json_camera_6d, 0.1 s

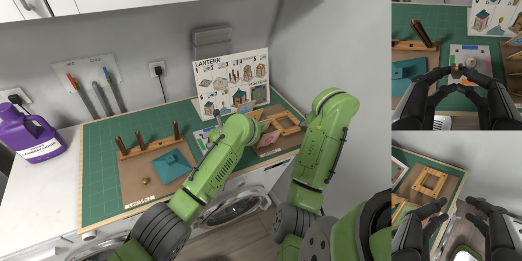R 444 1 684, 40 24 88, 71 53 -46, 34, tips 18 -25 146, 18 25 147, -18 25 147, -18 -25 147. L 69 32 736, -21 13 97, 93 -28 24, 13, tips 18 14 145, 18 -15 145, -18 -5 142, -18 5 142. Base. Camera 715, 0 -66 -75
{"right": {"position": [0.444, 0.001, 0.684], "rotation": [0.581, -0.813, -0.048, 0.707, 0.532, -0.465], "gripper": 0.034, "thumb": [0.018, -0.025, 0.146], "index": [0.018, 0.025, 0.147], "middle": [-0.018, 0.025, 0.147], "ring": [-0.018, -0.025, 0.147]}, "left": {"position": [0.069, 0.032, 0.736], "rotation": [-0.301, -0.952, 0.062, 0.931, -0.279, 0.236], "gripper": 0.013, "thumb": [0.018, 0.014, 0.145], "index": [0.018, -0.015, 0.145], "middle": [-0.018, -0.005, 0.142], "ring": [-0.018, 0.005, 0.142]}, "base": [0.000, 0.000, 0.000]}

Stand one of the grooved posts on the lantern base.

{"right": {"position": [0.444, 0.001, 0.684], "rotation": [0.580, -0.813, -0.048, 0.707, 0.533, -0.465], "gripper": 0.034, "thumb": [0.018, -0.025, 0.146], "index": [0.018, 0.026, 0.146], "middle": [-0.018, 0.026, 0.146], "ring": [-0.018, -0.025, 0.147]}, "left": {"position": [0.069, 0.034, 0.739], "rotation": [-0.301, -0.952, 0.062, 0.932, -0.279, 0.233], "gripper": 0.000, "thumb": [0.018, -0.009, 0.134], "index": [0.018, 0.017, 0.128], "middle": [-0.018, 0.016, 0.129], "ring": [-0.018, -0.016, 0.130]}, "base": [0.000, 0.000, 0.000]}
